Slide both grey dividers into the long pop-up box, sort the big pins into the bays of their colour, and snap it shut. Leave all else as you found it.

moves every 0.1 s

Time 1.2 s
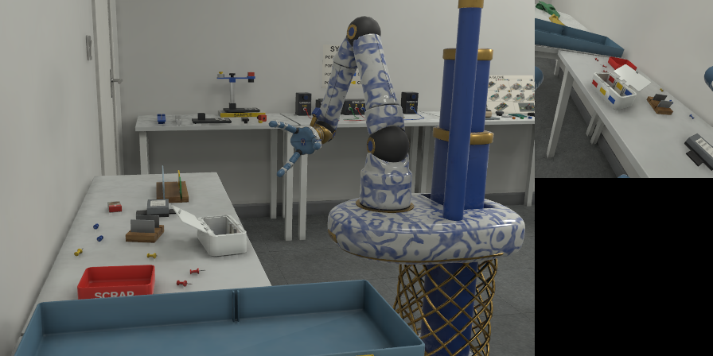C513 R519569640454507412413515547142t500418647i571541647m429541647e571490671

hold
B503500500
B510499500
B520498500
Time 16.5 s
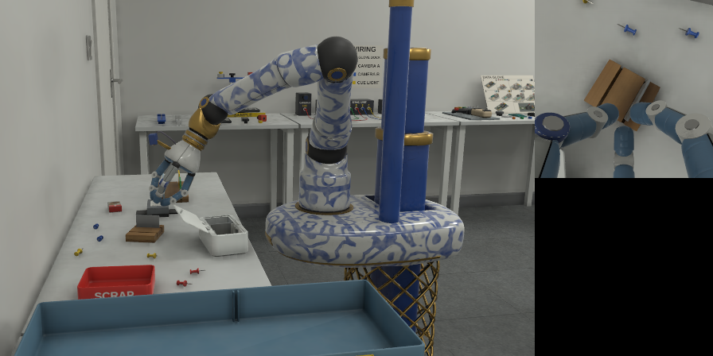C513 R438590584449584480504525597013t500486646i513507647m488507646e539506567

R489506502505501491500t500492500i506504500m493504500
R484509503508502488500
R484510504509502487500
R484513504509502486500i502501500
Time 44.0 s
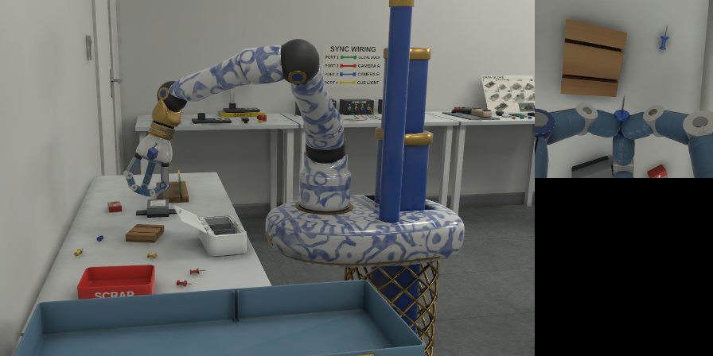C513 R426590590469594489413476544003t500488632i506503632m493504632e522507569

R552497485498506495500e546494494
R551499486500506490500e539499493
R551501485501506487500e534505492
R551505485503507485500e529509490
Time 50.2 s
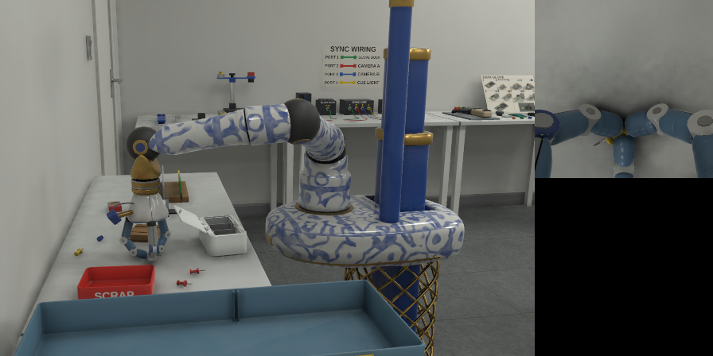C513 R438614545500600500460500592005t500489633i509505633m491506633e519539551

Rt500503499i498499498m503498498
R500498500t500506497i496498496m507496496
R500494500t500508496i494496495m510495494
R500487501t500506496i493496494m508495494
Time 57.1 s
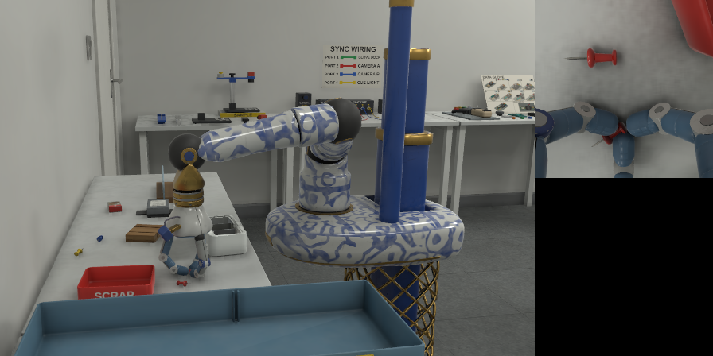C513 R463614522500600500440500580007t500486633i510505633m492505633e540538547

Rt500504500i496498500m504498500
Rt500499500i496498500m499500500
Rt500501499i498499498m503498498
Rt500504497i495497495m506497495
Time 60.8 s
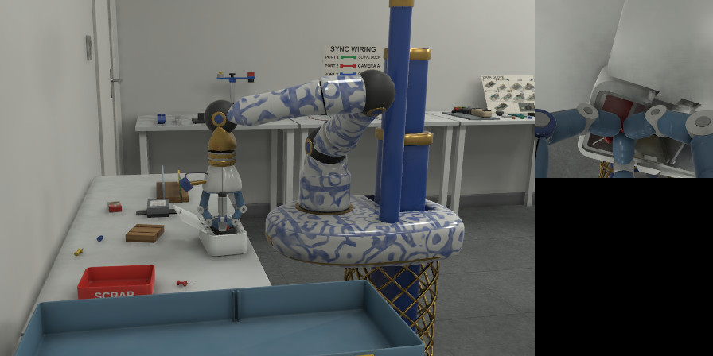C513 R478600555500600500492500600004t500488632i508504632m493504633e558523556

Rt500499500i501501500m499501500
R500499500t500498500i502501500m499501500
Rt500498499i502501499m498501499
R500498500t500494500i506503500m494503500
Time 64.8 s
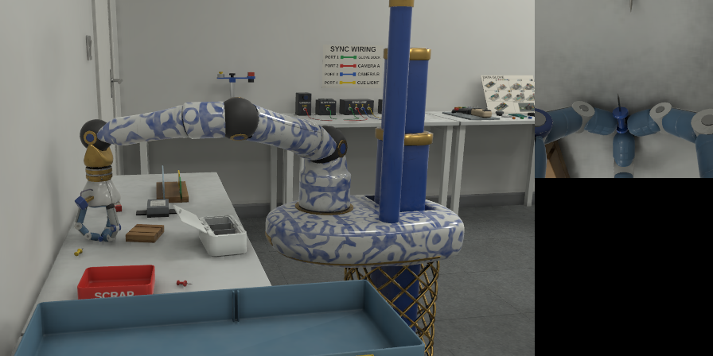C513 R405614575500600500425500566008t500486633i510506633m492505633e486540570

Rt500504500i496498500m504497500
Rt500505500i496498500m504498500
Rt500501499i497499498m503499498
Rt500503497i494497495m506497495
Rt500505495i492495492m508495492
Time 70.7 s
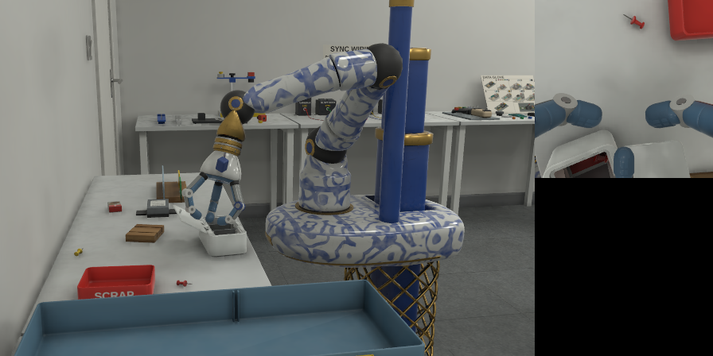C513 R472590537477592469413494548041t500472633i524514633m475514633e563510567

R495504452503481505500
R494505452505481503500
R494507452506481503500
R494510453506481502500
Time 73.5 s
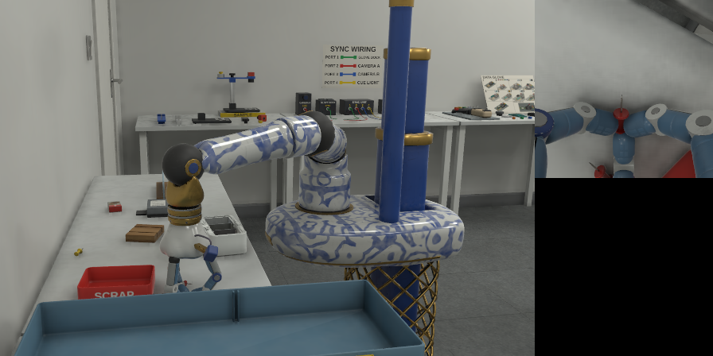C513 R465614494500600500400500490004t500486632i508504632m493504633e526544547

Rt500506496i492496494m507496494
R500497500t500505497
R500493500
R500486500
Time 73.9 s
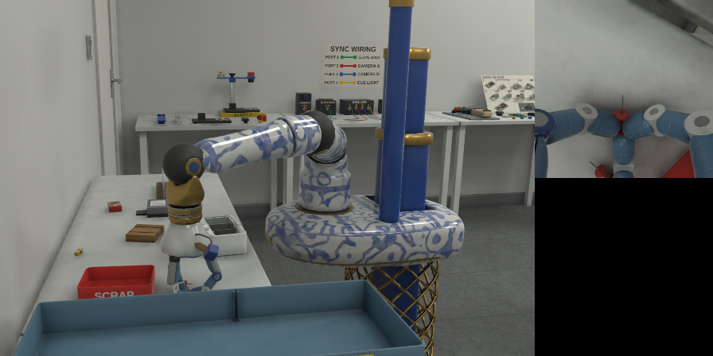C513 R465613493500600500400500490003t500488632i507503632m493504632e526544547

R500481500
R500479501
R500481501
R500488500
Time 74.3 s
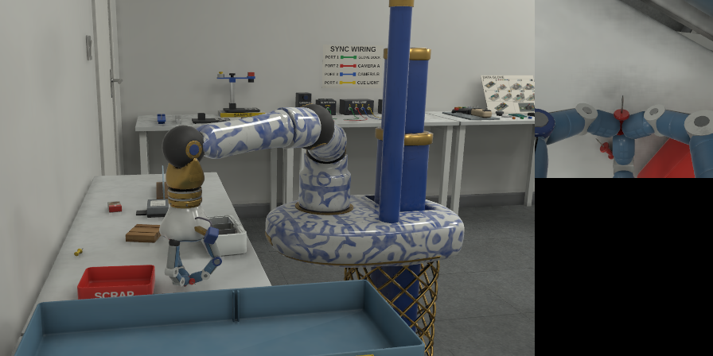C513 R465605493500600500400500490003t500488632i507503632m493504632e526541548

hold
hold
hold
R501491507495499503500
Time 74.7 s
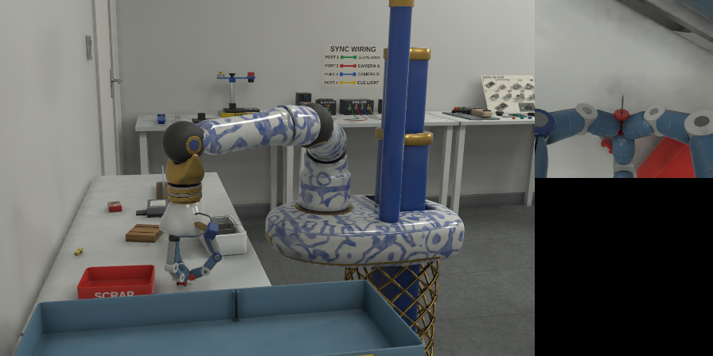C513 R465604493500600500401500490003t500488632i507503632m493504632e525540548

R503483516490497506500
R507479527487495509500
R508482535486494510500
R510484543487494510500e550459523
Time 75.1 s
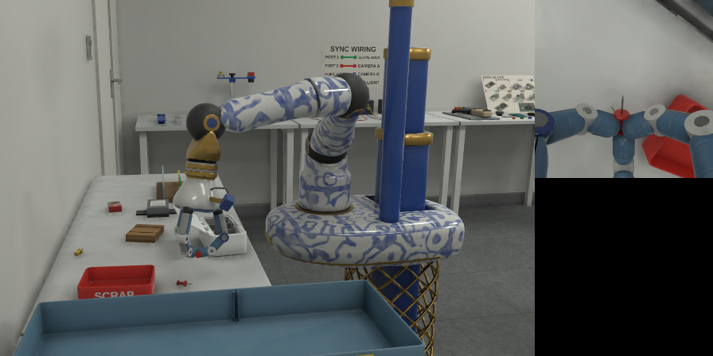C513 R467597503490598483402487485003t500488632i507503632m493504632e544525553

R511486549490494510500e543461528
R512490552495494509500e533466529
R512494554499493506500e523471528
R511497554505493502500
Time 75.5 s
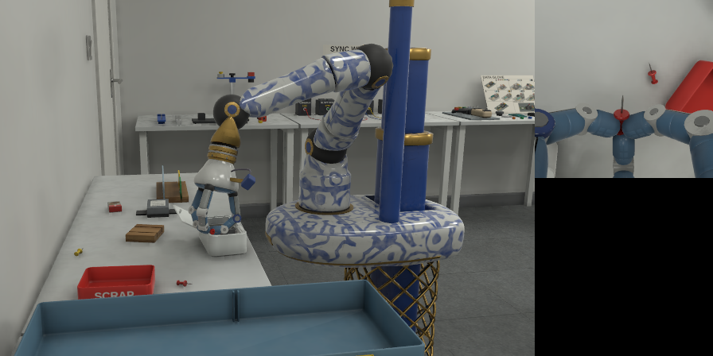C513 R472593524481594471406474478003t500488632i507503632m493504632e558510565

R510499553510493498500
R509502549514493495500
R508504546516494492500
R508508541516494491500
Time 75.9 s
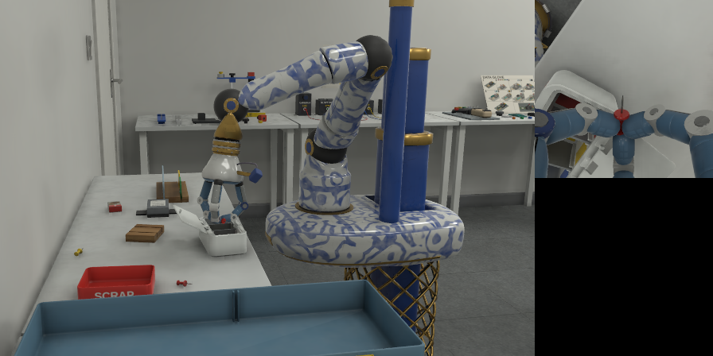C513 R476594547490599488408486464003t500488632i507503632m493504632e559505570

R506511534514495490500
R504515523510496492500
R501516512507498495500
R501511505
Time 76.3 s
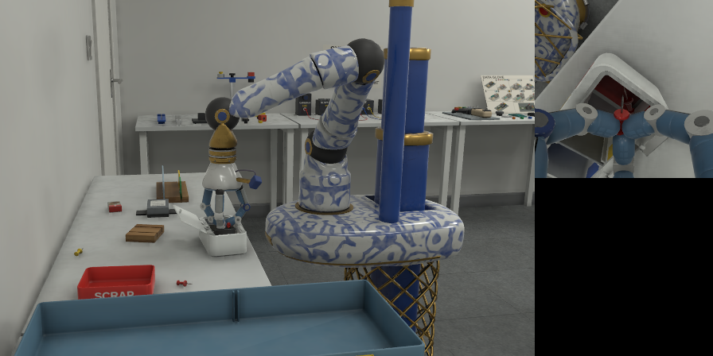C513 R478599555500600499409499458003t500488632i507503632m493504632e554507567

hold
hold
hold
Rt500503499i494498496m505497496
R499501500t500501500i498499499m502499499
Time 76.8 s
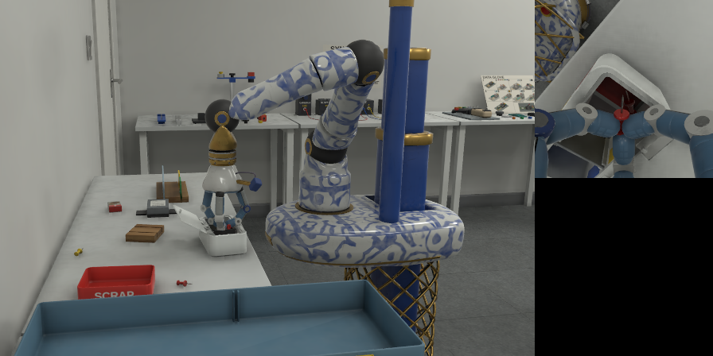C513 R478600555500600500409500458003t500487632i507503632m493504632e554508566

R499500500t500499500i501500500m499500500
R500499500t500499499i501501500m499501500
R501498500t500498499i502501500m498501500
R500498500t500498500i502501500m498501500
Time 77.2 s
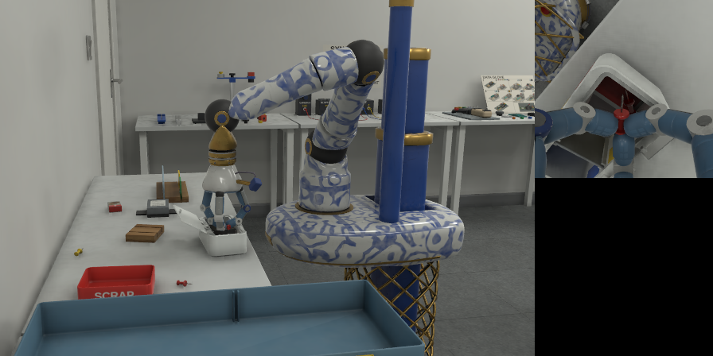C513 R478600555500600500409500458007t500486632i509504632m492505632e554508566

R500497500t500494500i506504500m494504500
R499495500t500489501i511507500m489507500
R497484501497500503500t500486501i514509500m486508500
R492473501494501506500t500492500e509489513
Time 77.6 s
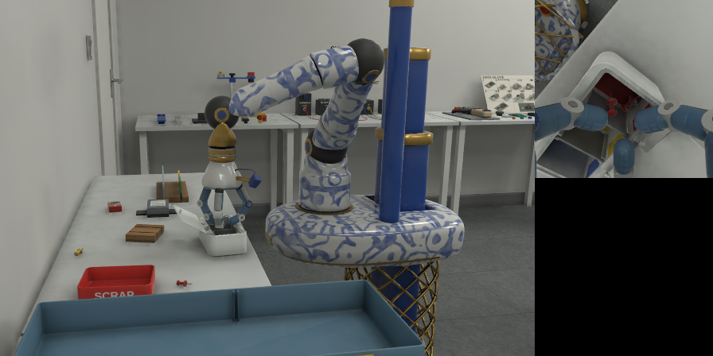C513 R477597555499600499409498459029t500474633i519511632m482511632e554506568

R482469500491502509500t500497500
R471473498490503512500
R462478498489503513500
R457483498490503513500m499501500
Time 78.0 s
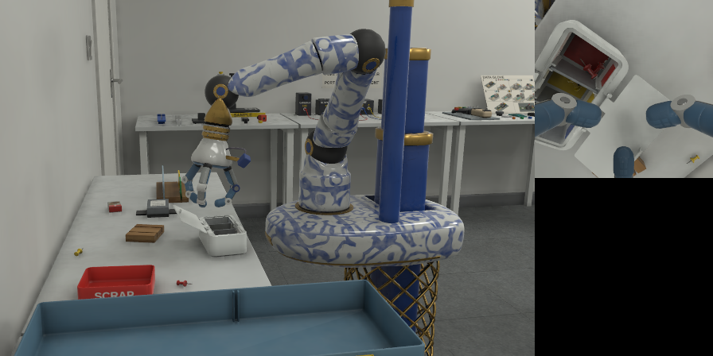C513 R466586554483597485409479463041t500471633i525514632m476514632e554501573

R451488498491503512500
R449492497493503510500e472502495
R448497497496503508500
R448501496498503506500
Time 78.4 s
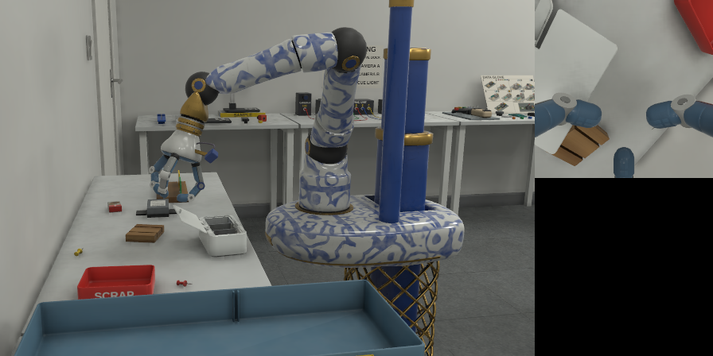C513 R445582553469592477412463470041t500471633i525514632m475514632e543502571

R448504496499504503500
R448508496500504501500
R449513495501503499500
R450517496502503498500
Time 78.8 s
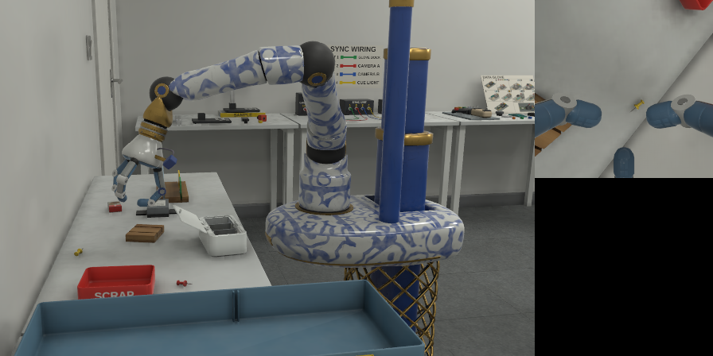C513 R424585551467592479411462474041t500471633i525514632m475514632e524510565

R453523497503503496500
R457528497503503495500
R466529497502502496500
R477525498501502497500
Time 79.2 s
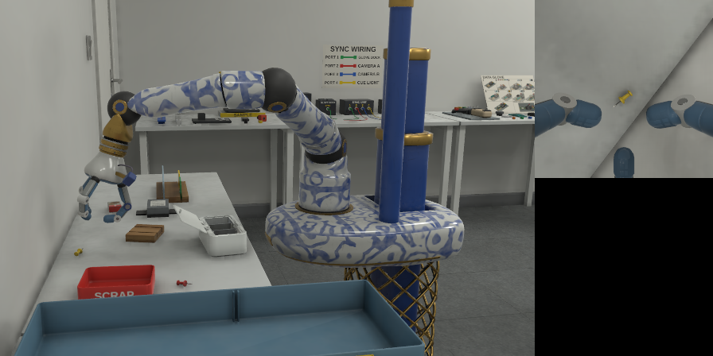C513 R407593550472595485408469476041t500471633i525514632m475514632e505524563

R489516499
hold
hold
hold
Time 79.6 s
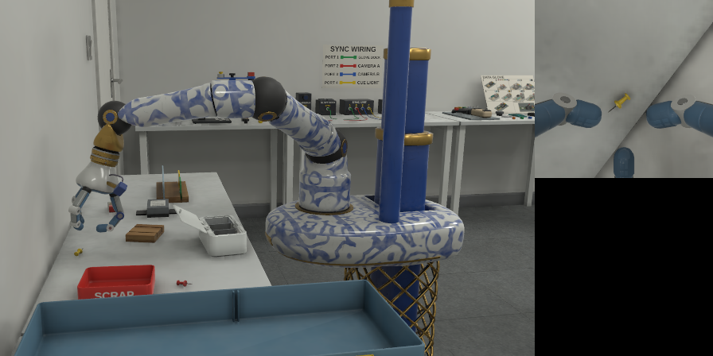C513 R403599549473595485407470478041t500471633i525514632m475514632e501528564

R494510497502503494500t500503500i498499500m502499500
R488521493505506488500t500506500i496498500m504498500
R486528492507508484500i496498500m504498500
R491528495507507485500t500504500i496498500m504498500
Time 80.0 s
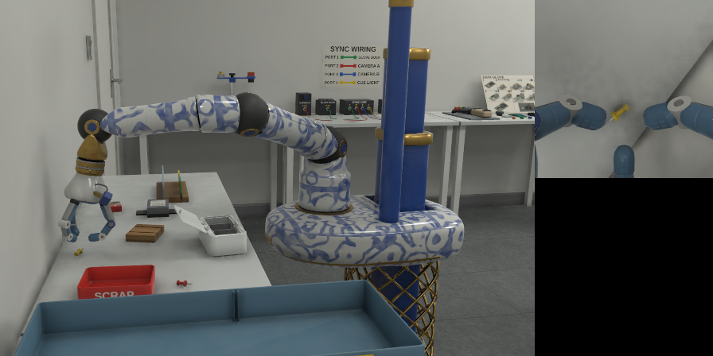C513 R400606547486599493403485483034t500476633i522513632m478513632e489539567

R496524498504504491500i496497500m504497500
R498520500t500502500i496497500m504497500
R500510499t500503500i496497500m504497500
Rt500504500i496498500m504498500
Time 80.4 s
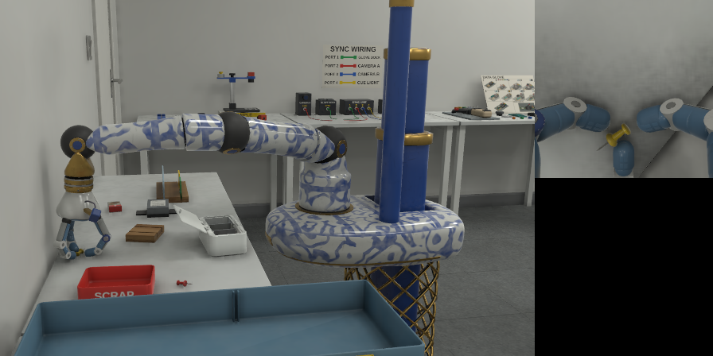C513 R399613547494600497401493486025t500479632i518510632m482510632e481548572

Ri496498500m504498500
Rt500503500i496498500m504498500
Rt500503500i496498500m504498500
Rt500503500i496498500m504498500
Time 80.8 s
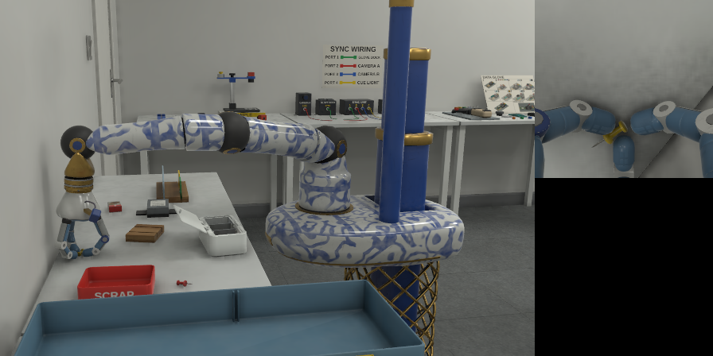C513 R399614547494600497401493486014t500484632i513507632m487507632e481548572

Rt500503501i496498500m504498500
Rt500503501i496497500m504497500
Rt500504501i496497500m504497500
R500500500t500504500i496497500m504497500
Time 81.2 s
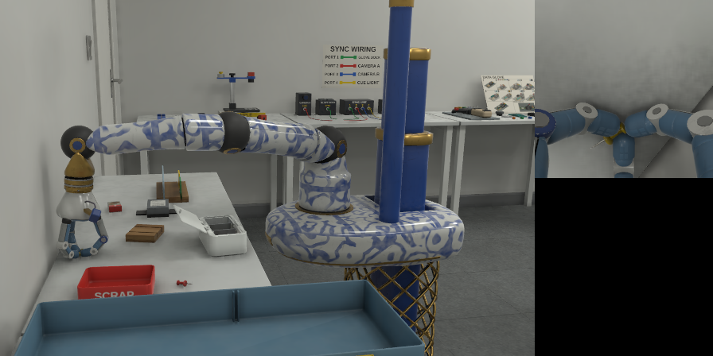C513 R399614547494600497401493486005t500488632i508505633m491505633e481548572

R500498500t500500499i498499499m502499499
R500494500t500502498i495498496m505497496
R500487500t500504496i492496493m507496493
R500481500i492496493m507496493
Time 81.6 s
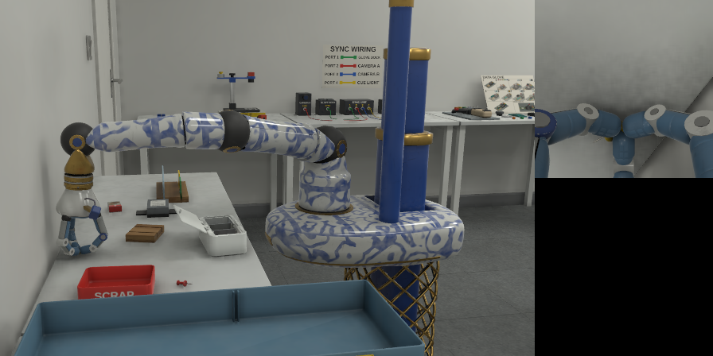C513 R399611546494600497401493486002t500489632i507504632m493504632e481547572

R500479501t500505497m507496495
R500481501i493497495
R500488500
hold
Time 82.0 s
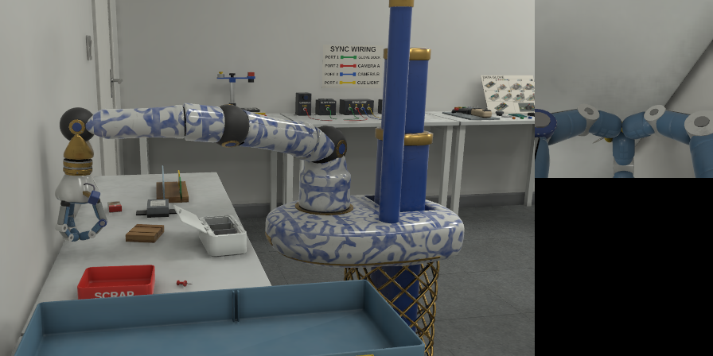C513 R399604547494600497401493486002t500489632i507504632m493504632e480544574

hold
hold
R509485502497501504500
R520471504494502509500
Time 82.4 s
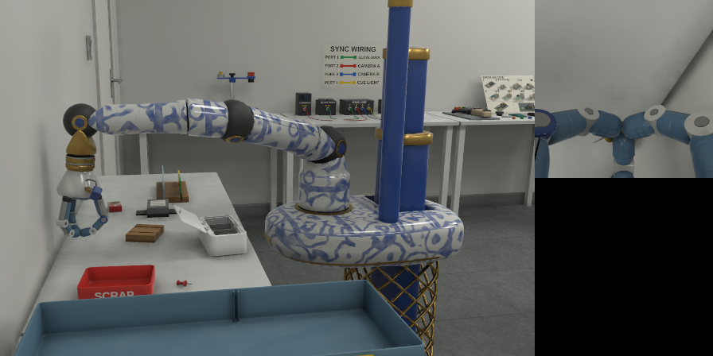C513 R401600547490599494401489487002t500489632i507504632m493504632e484541571

R534464507492503512500
R541468511492503512500
R548474513493503510500
R552479513494503508500
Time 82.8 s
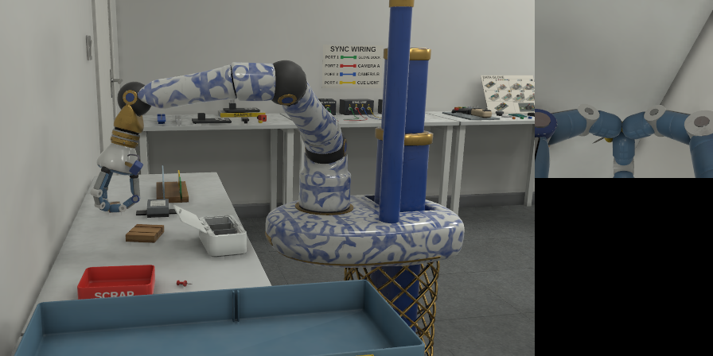C513 R415589550475596484404474493002t500489632i507504632m493504632e512519563

R554485513495503505500
R554490513497503502500
R554494513499503499500
R554497513500502496500
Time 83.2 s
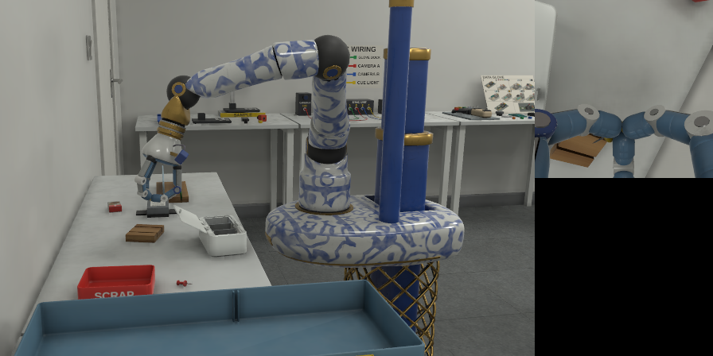C513 R437584556470593480405469498002t500489632i507504632m493504632e535505568

R554501513502502492500e538490508
R553505512505503489500
R552510511507503487500
R550515511509503486500
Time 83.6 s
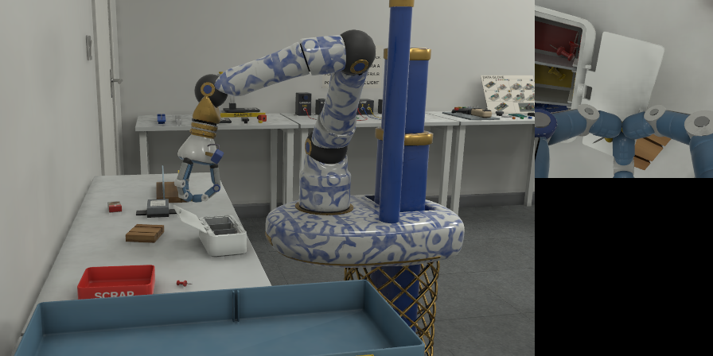C513 R462587562483598486401483500002t500489632i507504632m493504632e550502571

R544523510510502486500
R537529507511502486500
R524529505508502489500e499515484
R511524503505502494500
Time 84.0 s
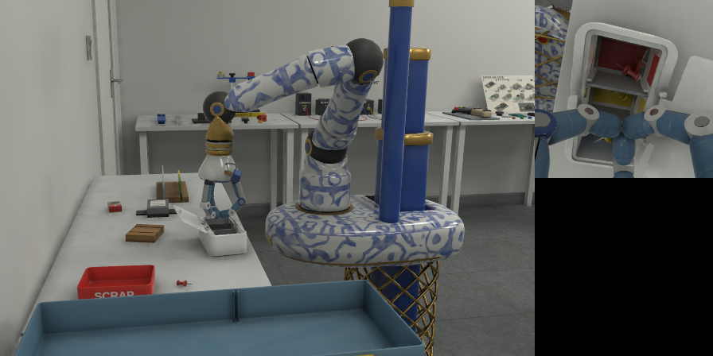C513 R475597565498600498400498502002t500489632i507504632m493504632e553507567

R503514501
R501505500500500499500
hold
hold
Rt500503498i495497496m505497497
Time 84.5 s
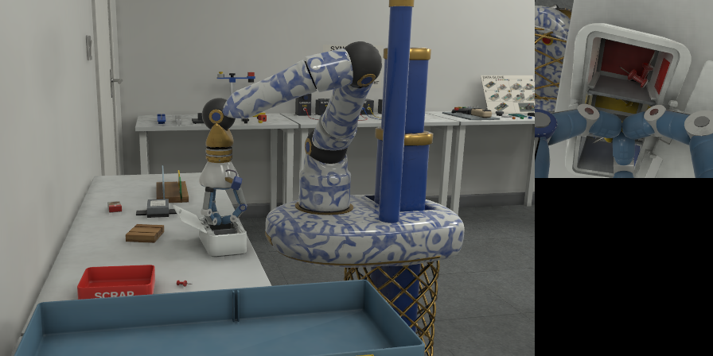C513 R476600565500600500400500503002t500489632i507504632m493504632e552509565

R500500500t500501499i498499499m502499499
Rt500499500i501500500m499500500
R500499500t500499500i501501500m499501500
Rt500498500i501501500m498501500
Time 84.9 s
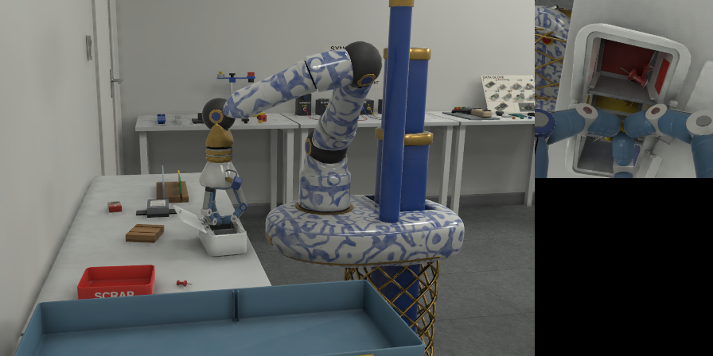C513 R476600565500600500400500503005t500488632i508504632m492505632e552509565

R500498500t500497500i502501500m498501500
R500497500t500494500i506504500m494504500
R500495500t500489501i511507500m489506500
R500486499497499503500t500486502i514509500m486508500
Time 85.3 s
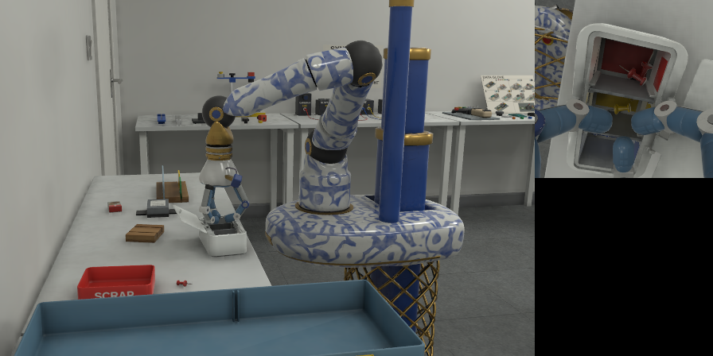C513 R476599565500600500400500503018t500481632i514508632m486508632e552508565

R499477497493498507500t500490501
R499474493490497511500t500496500
R498477488488496513500
R497480484486496514500
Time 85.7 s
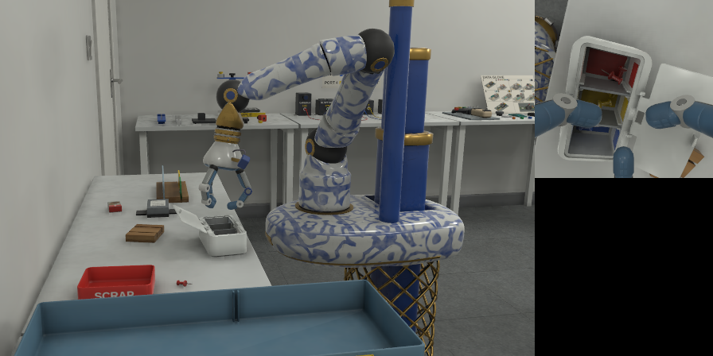C513 R475590561487598486401486499040t500472633i524514632m476514632e560502574

R496484481486497514500e520490520
R494486474486496514500e515493516
R492488466487495513500e505489519
R489492456489493511500e493490512
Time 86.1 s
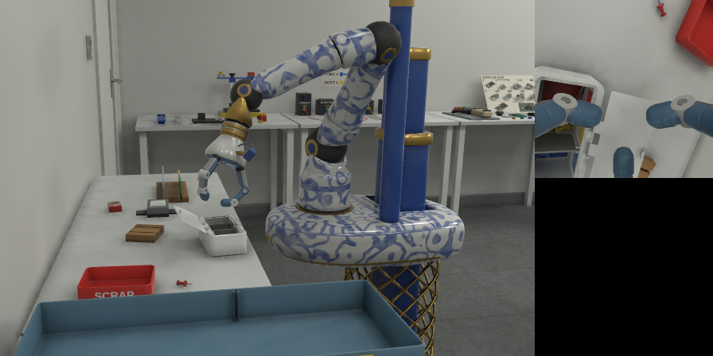C513 R472583550470589467405467498041t500472633i524514632m476514632e566497582

R486497448492492508500e485497497
R485504444498492503500e481511477
R485511445504492498500
R486521447509492494500
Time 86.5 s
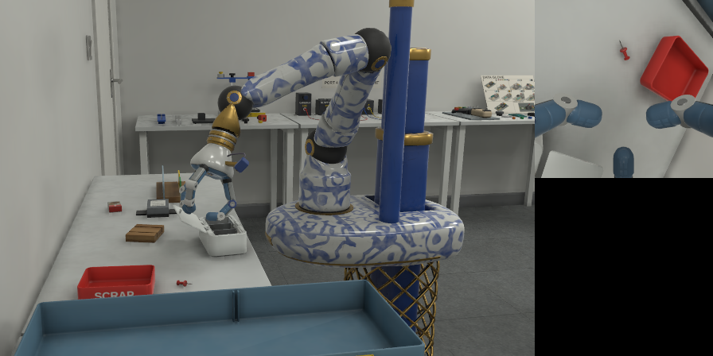C513 R465585525471588461408464487041t500472633i524514632m476514632e559501574

R487529452513492492500
R490534465513493493500
R494532478510495494500
R497519490505497496500
